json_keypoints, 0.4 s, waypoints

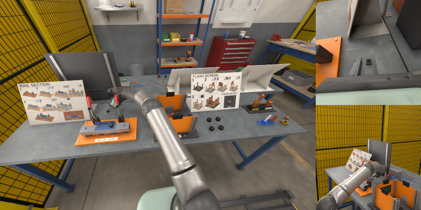R 715 444 51, 9 76 -64, 99 -12 0, 34. Base. Camera 15 139 658, 74 -10 -67, -14 -99 0
{"arm": {"points": [703.4, 353.0, 127.8, 687.7, 447.7, 50.8, 741.7, 441.0, 50.8]}, "base": [0.0, 0.0, 0.000]}

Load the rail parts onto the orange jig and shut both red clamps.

{"arm": {"points": [704.7, 366.5, 93.8, 689.2, 461.3, 17.0, 743.2, 454.4, 16.9]}, "base": [0.0, 0.2, 0.000]}
